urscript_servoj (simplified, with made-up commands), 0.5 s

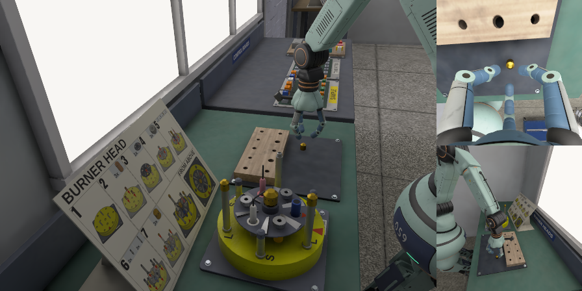R joints 60 26 115 11 36 79, 206 -385 922, -1 1 -100, -84 -54 0, 36, tips 0 -26 147, 22 13 146, -23 13 147. Torso joints 282. Base. Camera 542 529 1448, -5 -86 -51, -99 9 -5
servoj([1.0462, 0.4540, 2.0056, 0.1860, 0.6331, 1.3771])
rq_move(190)
set_thumb([0.000, -0.026, 0.147])
set_index([0.022, 0.013, 0.146])
set_middle([-0.023, 0.013, 0.147])
set_torso([0.282])
set_base([0.000, 0.000, 0.0000])

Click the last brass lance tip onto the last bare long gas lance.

servoj([1.0454, 0.4975, 2.0117, 0.2067, 0.5751, 1.3561])
set_thumb([0.000, -0.027, 0.146])
